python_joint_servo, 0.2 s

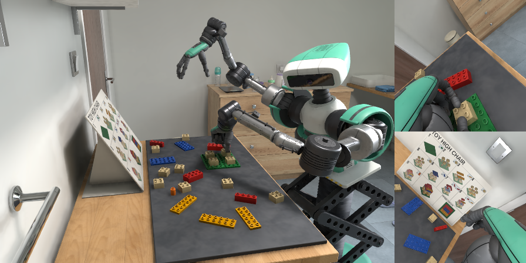R joints 143 53 -76 86 -92 103 -148, 539 -278 315, 0 -1 -100, 100 0 0, 96, tips 15 -12 123, 21 106 124, 4 106 125, -13 107 122, -28 104 102. L joints 107 23 -77 92 111 -71 -34, 484 -80 41, -1 -1 -100, 20 98 -1, 7, tips 17 -31 107, 18 -62 108, 7 -45 63, -10 -43 56, -22 -42 51. Torso joints 118. Base. Camera 979 949 513, -33 -89 -32, -94 35 -1
right.servo_j([2.502, 0.932, -1.321, 1.503, -1.602, 1.803, -2.583])
right.gripper.move(0.096)
right.move_thumb(0.015, -0.012, 0.123)
right.move_index(0.021, 0.106, 0.124)
right.move_middle(0.004, 0.106, 0.125)
right.move_ring(-0.013, 0.107, 0.122)
right.move_little(-0.028, 0.104, 0.102)
left.servo_j([1.873, 0.402, -1.349, 1.598, 1.938, -1.237, -0.601])
left.gripper.move(0.007)
left.move_thumb(0.017, -0.031, 0.107)
left.move_index(0.018, -0.062, 0.108)
left.move_middle(0.007, -0.045, 0.063)
left.move_ring(-0.010, -0.043, 0.056)
left.move_little(-0.022, -0.042, 0.051)
torso.move(0.118)
base.move(0.000, 0.000, 0.000)

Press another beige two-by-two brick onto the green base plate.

left.servo_j([1.867, 0.403, -1.352, 1.600, 1.933, -1.232, -0.603])
left.gripper.move(0.000)
left.move_thumb(0.019, -0.044, 0.101)
left.move_index(0.020, -0.050, 0.102)
left.move_middle(0.007, -0.044, 0.063)
left.move_ring(-0.011, -0.043, 0.055)
left.move_little(-0.021, -0.042, 0.051)
